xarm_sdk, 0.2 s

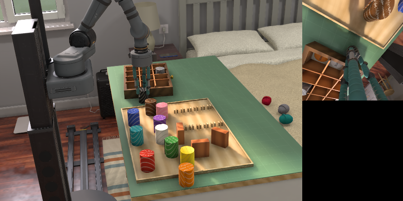R 390 37 61, -1 1 -100, -35 -94 0, 40. Base. Camera 157 -1715 861, 14 89 -44, 98 -18 -5
arm.set_servo_cartesian([390.1, 37.1, 61.0, -179.8, 0.5, -20.4])
arm.set_gripper_position(264)
base.move(0.0, 0.0, 0.0)

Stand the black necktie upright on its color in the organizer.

arm.set_servo_cartesian([390.5, 38.0, 87.0, -180.0, 0.5, -20.3])
arm.set_gripper_position(263)
